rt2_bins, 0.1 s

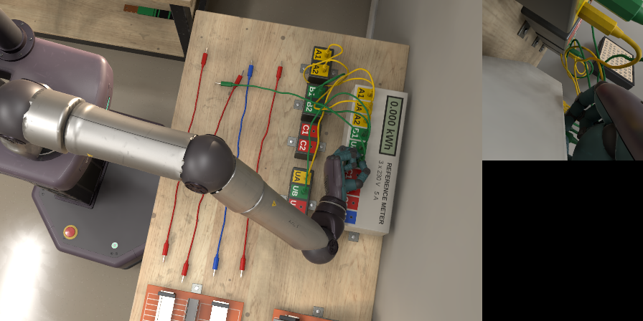R 708 159 117, 67 72 -19, -74 67 -6, 0, tips 18 37 106, 18 57 108, 6 45 62, -10 43 56, -22 42 51. Base. Camera 540 -175 1435, -7 19 -98, 96 28 -2

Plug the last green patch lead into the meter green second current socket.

0 128 128 125 128 128 128 254 128 128 128 128 128 128 128 128 128 128 128 128 128 128 128 128 128 128
